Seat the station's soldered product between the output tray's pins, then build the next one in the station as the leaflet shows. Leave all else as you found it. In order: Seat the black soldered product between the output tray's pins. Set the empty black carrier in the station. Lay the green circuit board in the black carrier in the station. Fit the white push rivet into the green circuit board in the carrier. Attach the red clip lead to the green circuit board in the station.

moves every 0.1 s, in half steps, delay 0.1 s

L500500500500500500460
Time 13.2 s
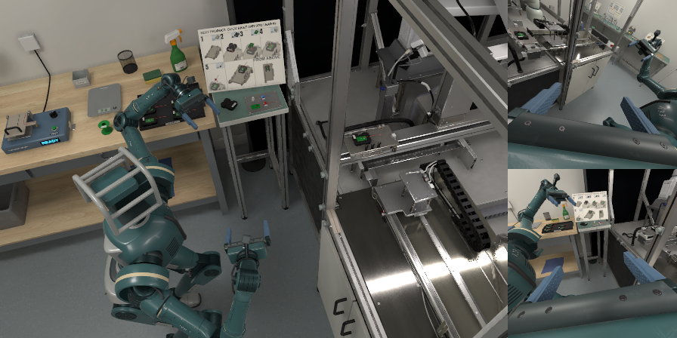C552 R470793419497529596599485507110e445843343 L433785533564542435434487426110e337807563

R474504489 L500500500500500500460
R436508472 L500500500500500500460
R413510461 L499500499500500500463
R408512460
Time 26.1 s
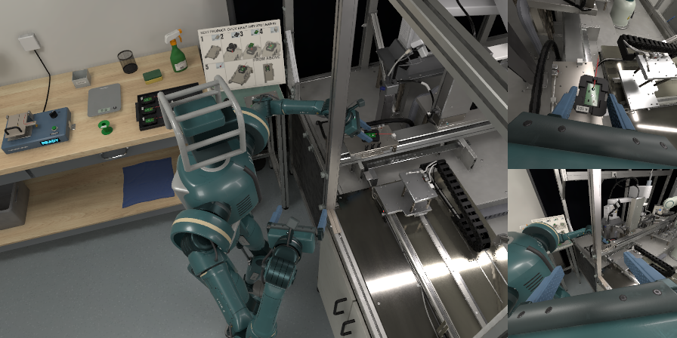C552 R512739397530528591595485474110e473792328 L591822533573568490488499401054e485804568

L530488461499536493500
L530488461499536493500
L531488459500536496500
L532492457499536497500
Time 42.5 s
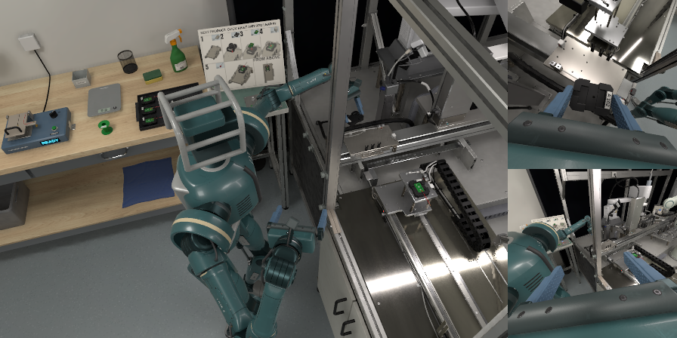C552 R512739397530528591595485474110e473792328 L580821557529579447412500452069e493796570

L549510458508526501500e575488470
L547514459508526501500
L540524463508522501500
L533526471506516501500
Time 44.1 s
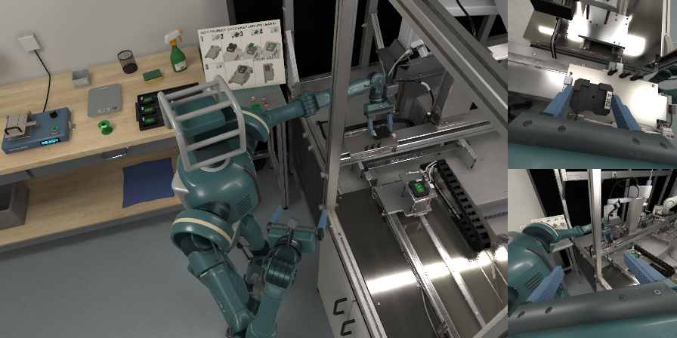C552 R512739397530528591595485474110e473792328 L605832545510585448402500480069e528788549

L500514500
L500512500
L500506500
hold
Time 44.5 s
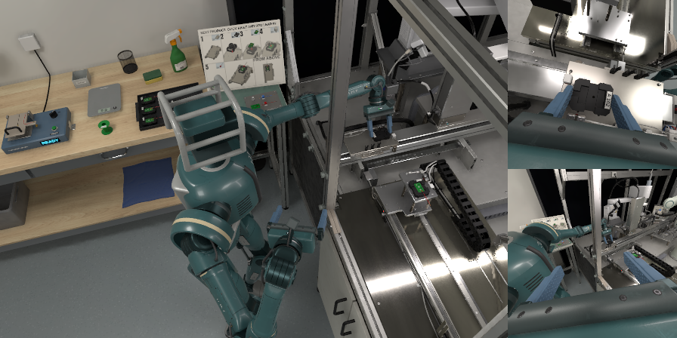C552 R512739397530528591595485474110e473792328 L605835545510585448402500480069e528788548

hold
L500504500500500500510
L500504500500500500507
hold
hold
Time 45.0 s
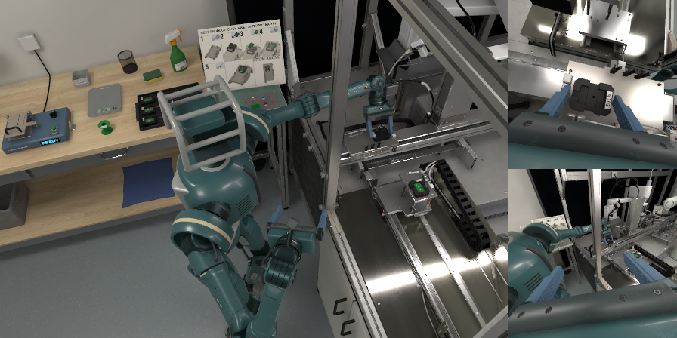C552 R512739397530528591595485474110e473792328 L605835545510585448402500480076e528788548

hold
hold
L497474501
L491454505498496499468
L469458517497488497500
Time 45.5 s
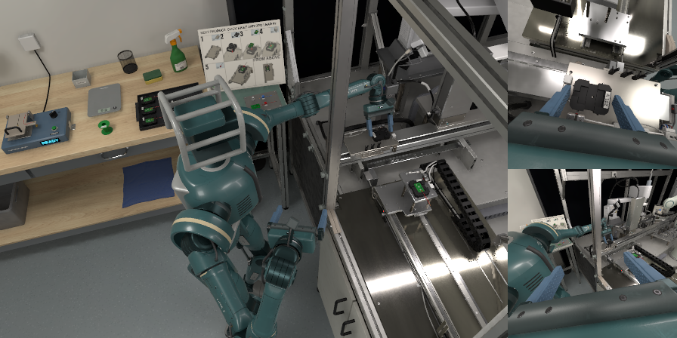C552 R512739397530528591595485474110e473792328 L605831545511585448402500479076e528788549

L441470529496480498500
L432478531496478500500
L439482523495480498500
L447484520495482498500e420496547
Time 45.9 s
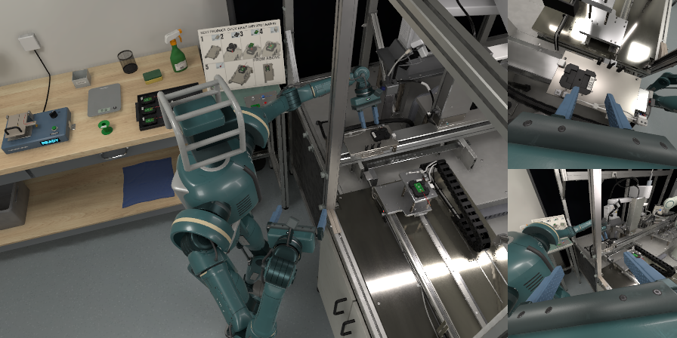C552 R512739397529528591595485474110e473792328 L592825551520583448406501465044e511791563

L449486521494484499500e432506531
L444488523494482499500e435524519
L440490526496480498500e431538508
L437492529496480498500
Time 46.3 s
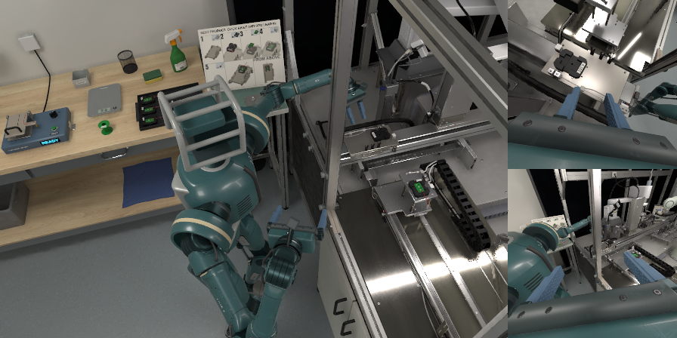C552 R512739397530528591595485474110e473792328 L581822555529581448412501452044e495793571

L426492533495476498500
L414492541495470498500e411550489
L403494546495468498500
L400494547495468498500
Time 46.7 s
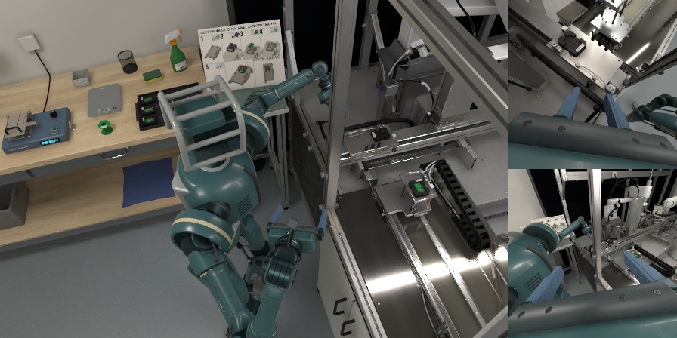C552 R512739397530528591595485474110e473792328 L563820564541578453424501435044e477804570

L402498548493466497500
L403500546494466495500
L401504546495468496500
L401506546495468496500e421522456
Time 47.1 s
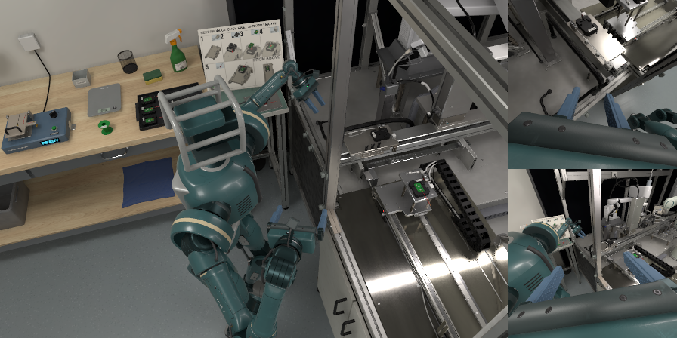C552 R512739397530528591595485474110e473792328 L542818574556574462443501418044e458813562

L402508548495468496500
L404508549496468494500
L403510546496468494500
L403514546496468494500
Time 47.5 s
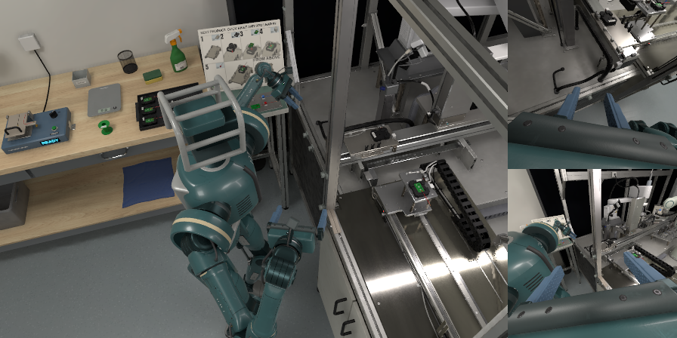C552 R512739397530528591595485474110e473792328 L520819585567571476465501406044e442818552

L402516548496466494500
L402516548499466493500e463512451
L402518548499468493500e470512454
L405520547499468493500e474508460
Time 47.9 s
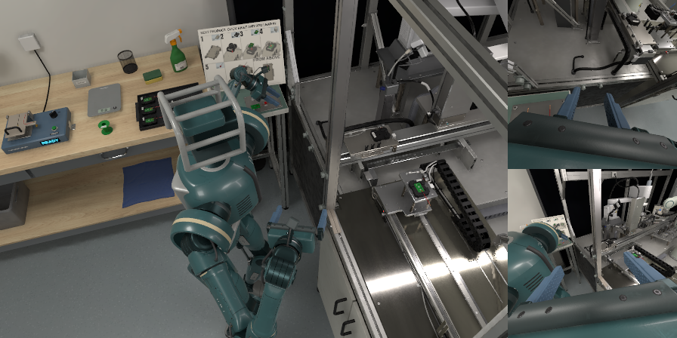C552 R512739397530528591595485474110e473792328 L498822596574566493490500401044e431821541

L405522547501468494500e475504463
L405526547501468494500e480502467
L419532540500474496500e488504473
L439538530502480496500
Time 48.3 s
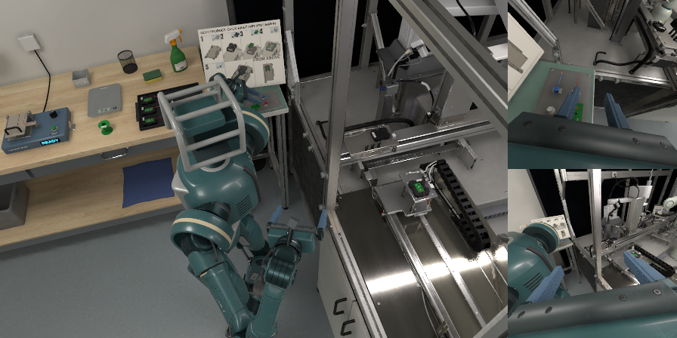C552 R512739397530528591595485474110e473792328 L477827606578562511514500401044e426822532

L466528518501488498500
hold
L499500502
hold
L502502501
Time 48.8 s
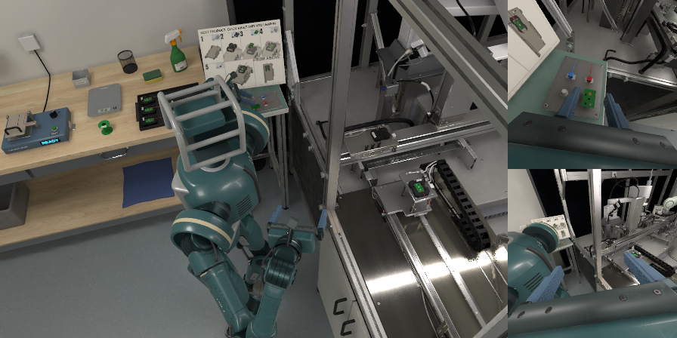C552 R512739397530528591595485474110e473792328 L471832609577561516521500402044e425823529

L512516503
L522536505
L522542505
L512536503500498500500
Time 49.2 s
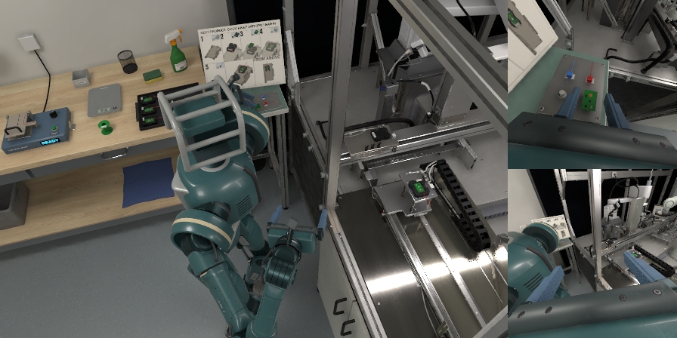C552 R512739397530528591595485474110e473792328 L474837610577561516521500402044e426824529

L504522500
L500512500
hold
L500502500
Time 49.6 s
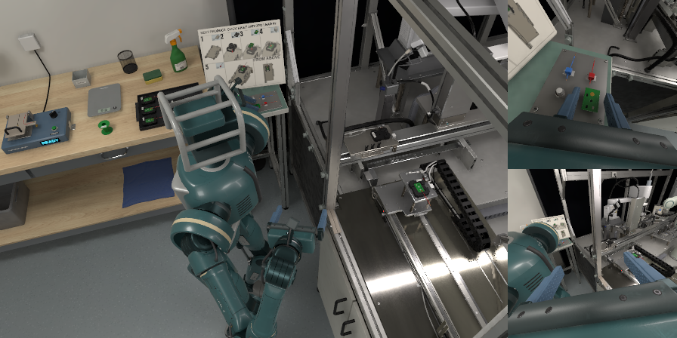C552 R512739397530528591595485474110e473792328 L475842610577561517521500402044e428825528

L500500500500500500476
hold
hold
hold
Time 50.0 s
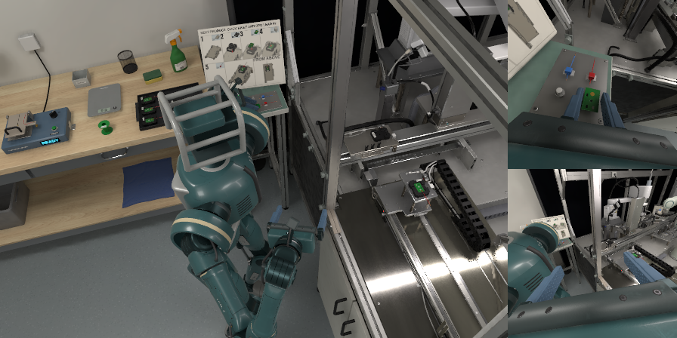C552 R512739397530528591595485474110e473792328 L475842610577561517521500402029e428825528

hold
hold
hold
L500500500500500500490
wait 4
L505476498e502500505
L517454492
L547450479
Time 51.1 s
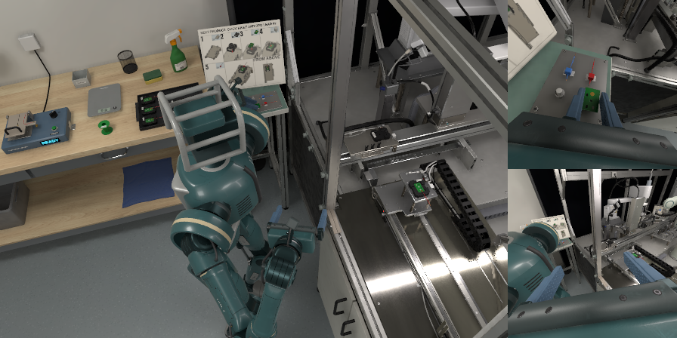C552 R512739397530528591595485474110e473792328 L475840610577561517522500402028e428825529

L576458466
L590462459e524516495
L593464458e530518500
L594468456e531516505
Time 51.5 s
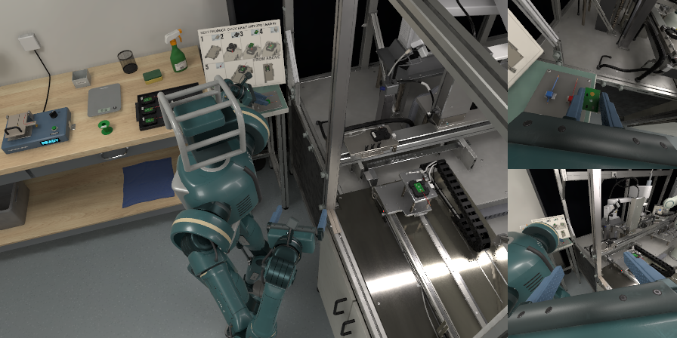C552 R512739397530528591595485474110e473792328 L490830604577561517522500402028e430827528

L592472456e529514509
L595472455e534512513
L594476456e538510517
L595480455e542510519
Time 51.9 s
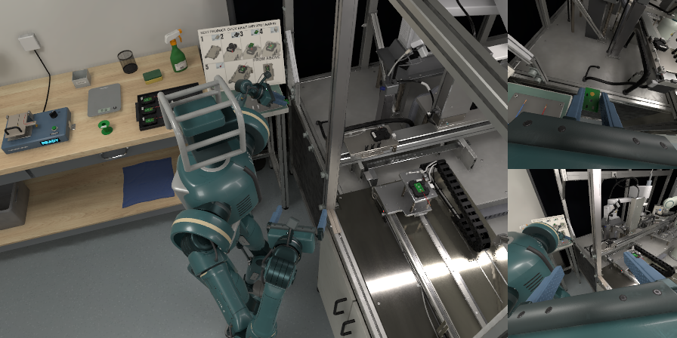C552 R512739397530528591595485474110e473792328 L511823594577561517522500402028e437830530

L595482455e546510520
L595484453e549508522
L595486453e554506522
L594490452e555504520
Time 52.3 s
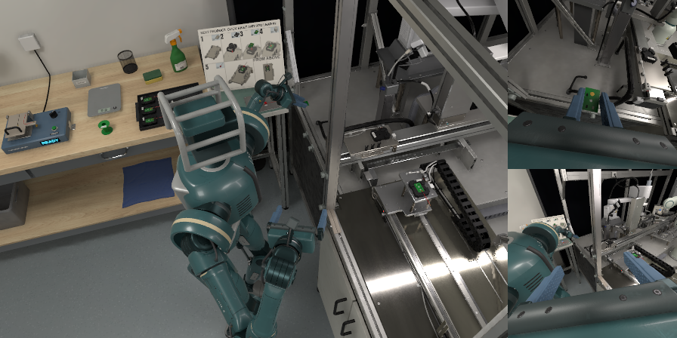C552 R512739397530528591595485474110e473792328 L532819583577561517522500402028e447833534

L594492450e562504519
L593496449e563504515
L594500450e567502512
L593504449e567500508
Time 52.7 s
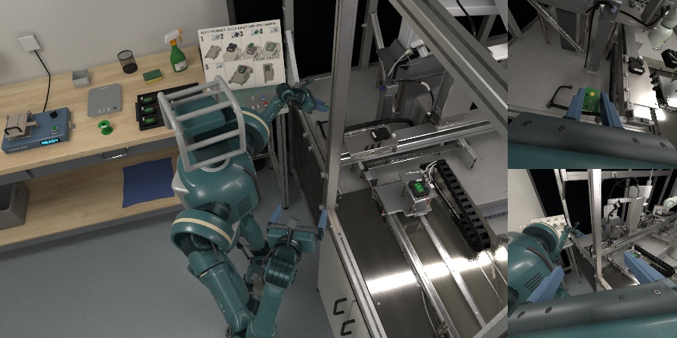C552 R512739397530528591595485474110e473792328 L553817572577561517522500402028e461834538

L593506447e568498504
L593510449e568496500
L593512447e569496493
L591516448e567496486
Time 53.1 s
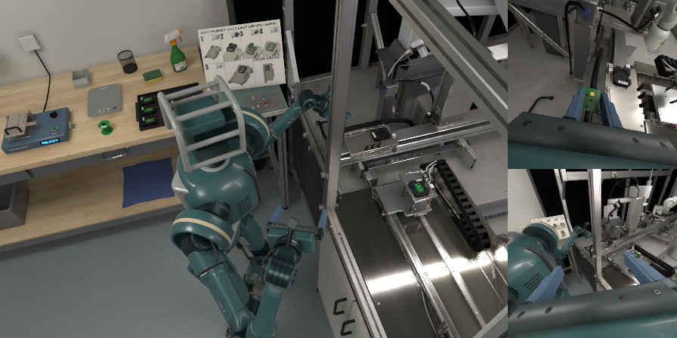C552 R512739397530528591595485474110e473792328 L574818561577561518522501402028e476834539

L591520448e568496480
L587526451
L581530455e548484501
L565536472e527478523
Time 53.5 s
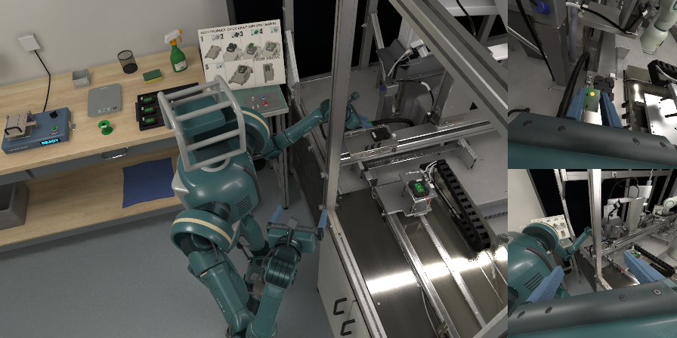C552 R512739397530528591595485474110e473792328 L594822549578561518522501402028e490833535

L543540493e511482525
L522528501e502492514
hold
hold
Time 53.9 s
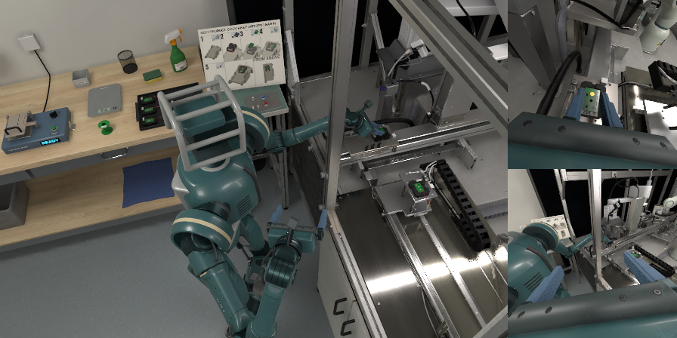C552 R512739397530529591595485474110e473792328 L605829546578560517521501402028e495829539

L498502499
L500504500499500502500
L506510501
L513514501497502501500
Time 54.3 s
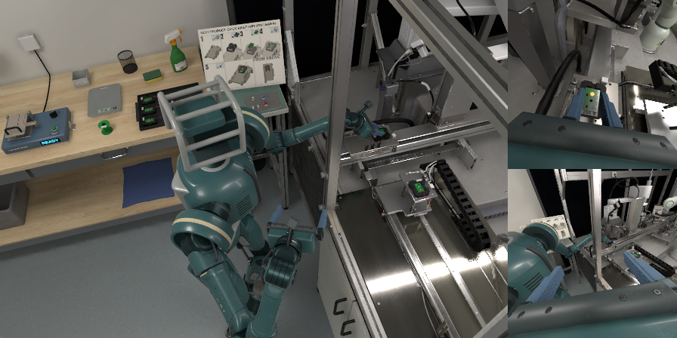C552 R512739397530528591595485474110e473792328 L605830546577561517521500402028e495829539

L509516500
L504510500
L500506500
hold
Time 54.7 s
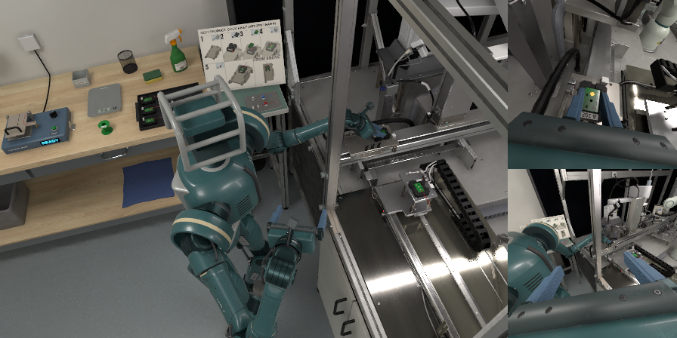C552 R512739397530528591595485474110e473792328 L606832546577561516520500402028e495829539

hold
L500504500500500500510
L500504500500500500508
hold
hold
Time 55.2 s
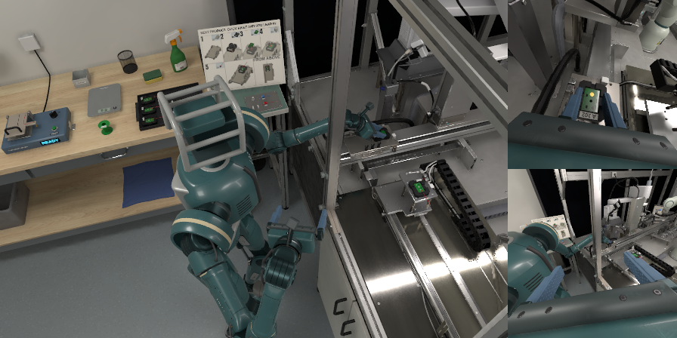C552 R512739397530528591595485474110e473792328 L606832546578561516520500402036e495829539

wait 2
L497482503499498502494
L488460508
L460456526500496500500
L430468545500494500500
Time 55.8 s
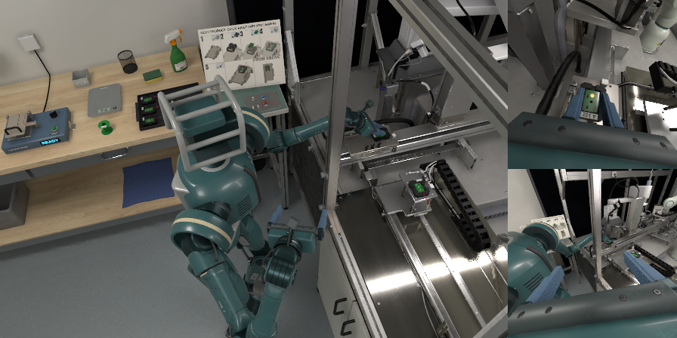C552 R512739397530528591595485474110e473792328 L605828546577561517521500402030e496828540

L415476554500492500500
L412478555500492500500
L413482553500492500500
L412484555500492500500
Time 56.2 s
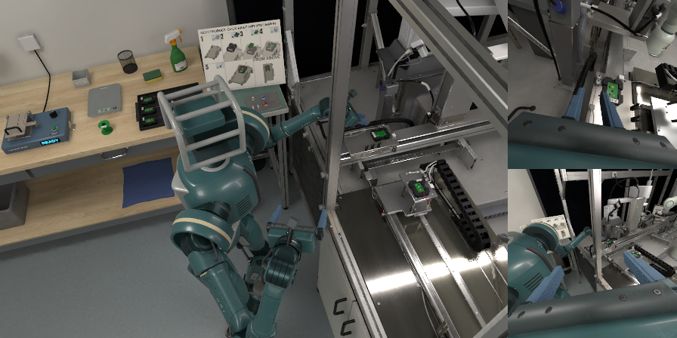C552 R512739397530528591595485474110e473792328 L588822557576561521527500404030e482829546

L411488557500492500500
L411490557500490500500
L409492558502490501500
L409494556502492501500
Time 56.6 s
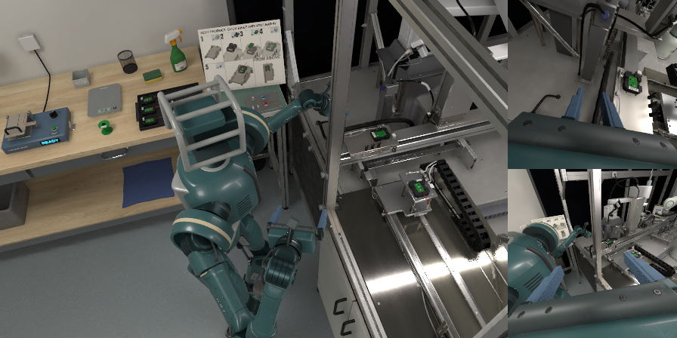C552 R512739397530528591595485474110e473792328 L568819570575561526533499406030e467829547

L408496555500492500500
L408498553500490500500
L408500553500490500500e444500473
L411502552500492500500
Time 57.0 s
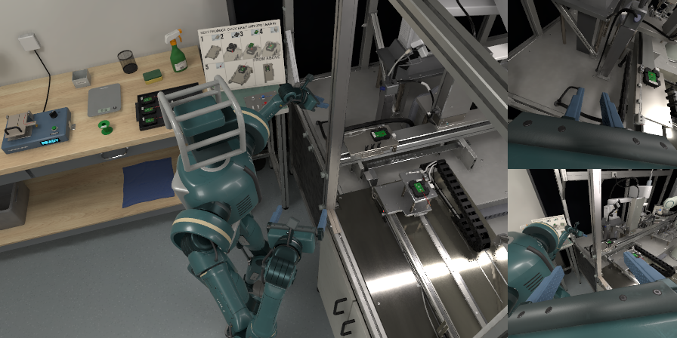C552 R512739397530528591595485474110e473792328 L548818582573561531539500408030e452829543

L408504553500492500500
L409506552500490500500
L409510552500490500500
L407512551502492501500
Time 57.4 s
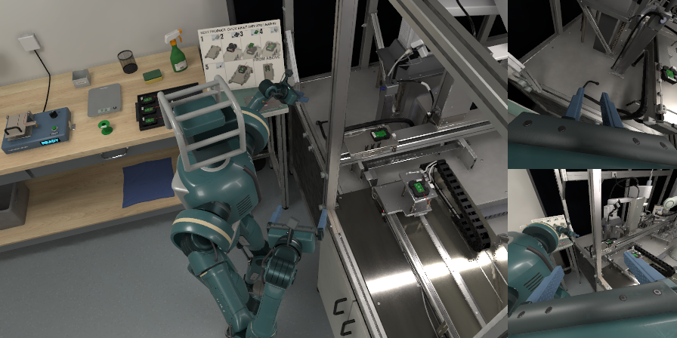C552 R512739397530528591595485474110e473792328 L528819594571561535545499411030e440828537

L408512549502492501500
L408514549500492500500
L408516549500490500500e472492479
L408520549500490500500e476494480
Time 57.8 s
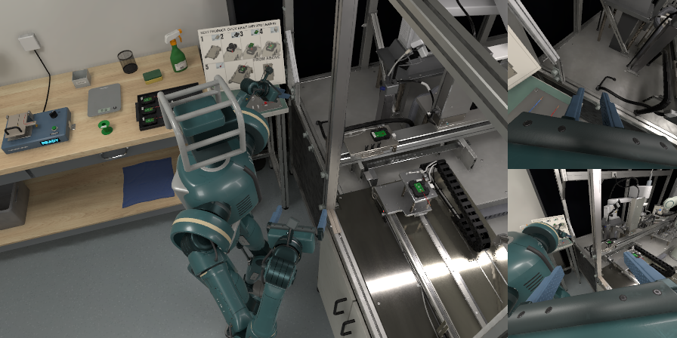C552 R512739397530528591595485474110e473792328 L507821605569561540550500413030e430825531

L408522549500492500500e478490486
L408524549500492500500e479488488
L410524545500492500500e482490492
L412528544500492500500
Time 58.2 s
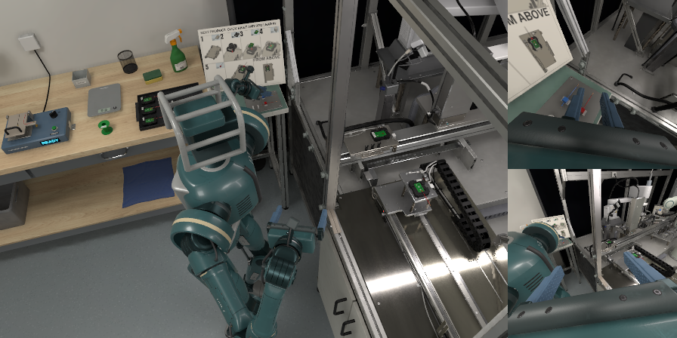C552 R512739397530528591595485474110e473792328 L487826616566561544556499417030e425823528

L432536535500492500500
L454540524
L477526512
L494508504502498501500
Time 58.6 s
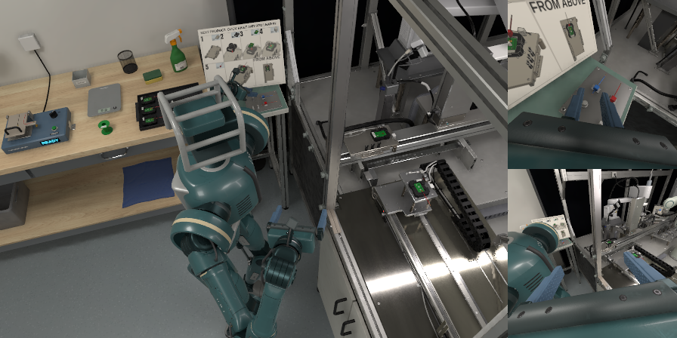C552 R512739397530528591595485474110e473792328 L472834623564560547559499420030e423822527

hold
hold
L505518504
L506536505
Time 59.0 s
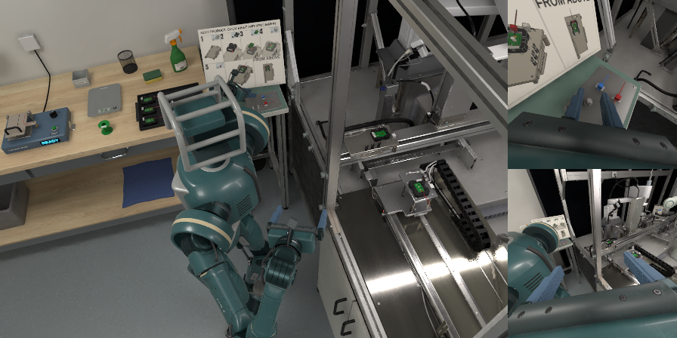C552 R512739397530528591595485474110e473792328 L471835624564560548560500420030e423822527

L505530504
L502516501
hold
L500502500
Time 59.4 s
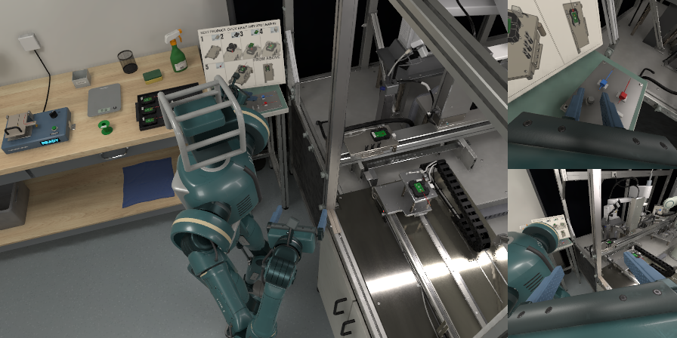C552 R512739397530528591595485474110e473792328 L472840625564560548560500420030e425824526

L500500500500500500470
L500500500
hold
hold
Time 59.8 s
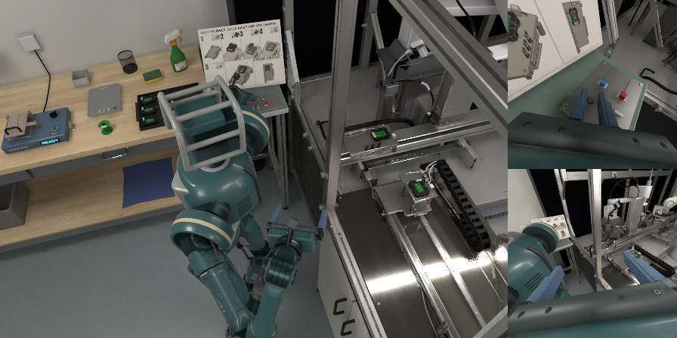C552 R512739397530528591595485474110e473792328 L472840625564560548560500420015e425824526

hold
hold
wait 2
L505478498
L514456493500502500500e497494507
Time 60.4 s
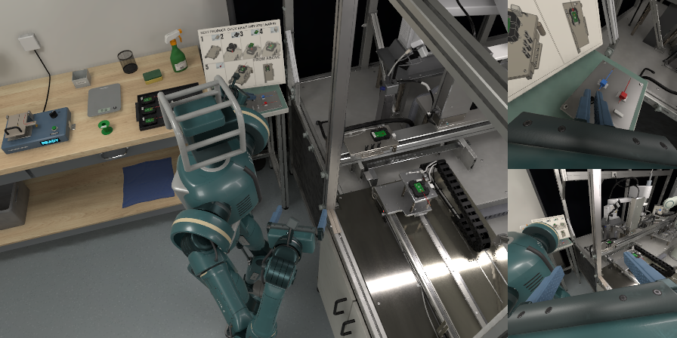C552 R512739397530528591595485474110e473792328 L472840625564560548560500420008e425824526

L547452477500506500500e504500506
L578462462500508500500e509506504
L592466456500508500500e515508505
L592468456498508499500e518508508
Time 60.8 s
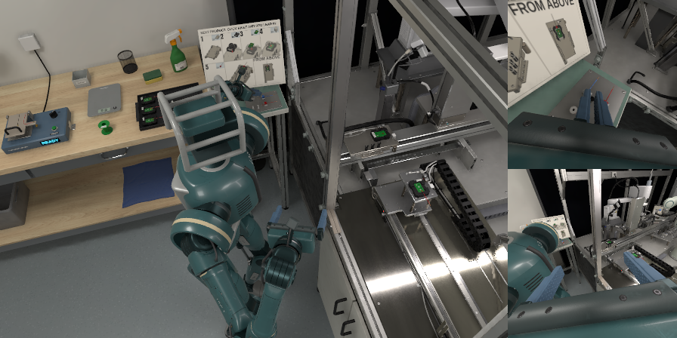C552 R512739397530528591595485474110e473792328 L482831620565560546557500418008e425824528

L592472456498510499500e522508514
L590476455500510500500e523510517
L593476454500508500500e526510520
L594476452500508500500e531510523
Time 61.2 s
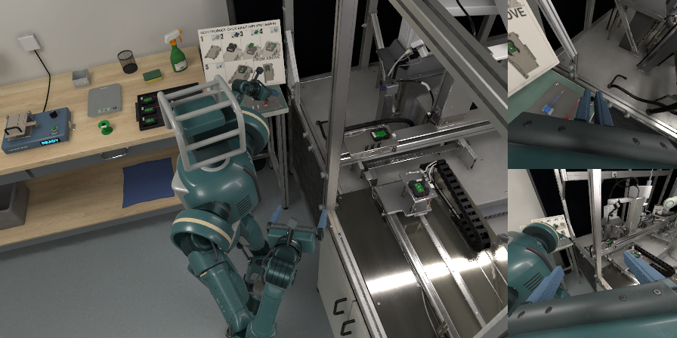C552 R512739397530528591595485474110e473792328 L502825610568561541552500415008e430826530

L594478450500510500500e537510525
L590482450500510500500
L593484449500510500500
L591488448500508500500
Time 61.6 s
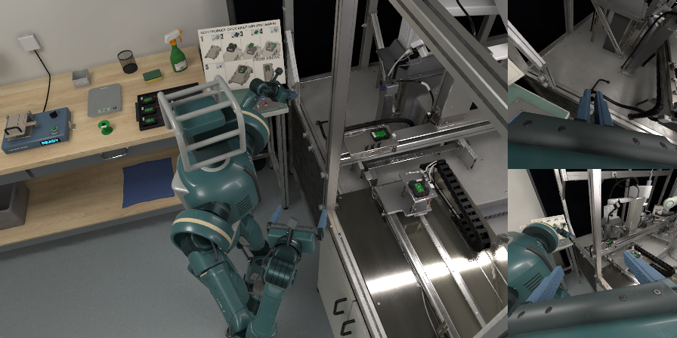C552 R512739397530528591595485474110e473792328 L523820599571561537546500411008e438828536

L590488446498508499500
L592490445498510499500
L591492444500510500500
L589496443500510500500
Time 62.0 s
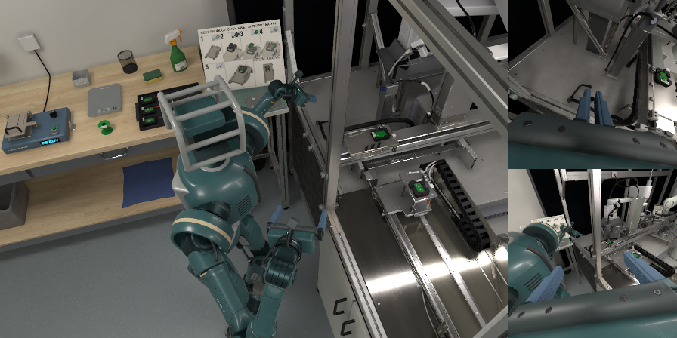C552 R512739397530528591595485474110e473792328 L543818587573561532540500409008e449829542

L587498442500510500500
L588500441500508500500e569502513
L588502441500508500500
L589504439500510500500
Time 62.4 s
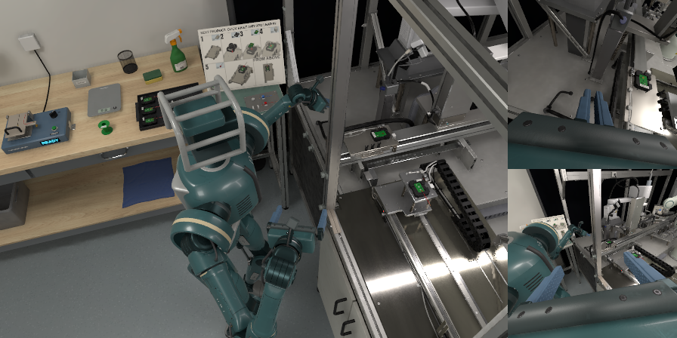C552 R512739397530528591595485474110e473792328 L562817574575561527534500406008e463829547

L586506440501510498500
L585508437499510497500
L585512437498510499500
L584514439500508500500
